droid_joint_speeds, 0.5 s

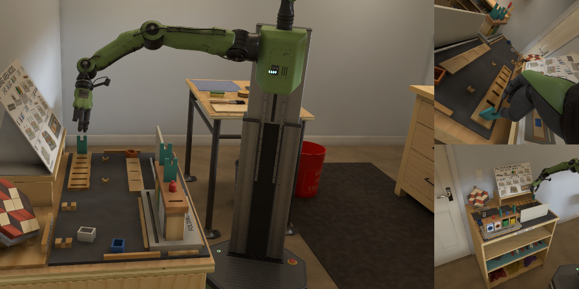R joints -51 100 49 47 79, 392 -685 129, 6 -13 -99, 94 35 1, 18, tips 15 31 124, 24 64 125, 6 64 125, -10 40 66. Torso joints 751. Base. Camera 1967 -15 701, -93 -10 -34, -14 99 8

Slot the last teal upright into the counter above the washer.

[-0.01, -0.04, 0.03, -0.06, -0.06, 0.81, 0.000, 0.000, 0.000, 0.000, 0.000, 0.000, 0.000, 0.000, 0.000, 0.000, 0.000, 0.000, 0.000, 0.000, 0.000, 0.000]
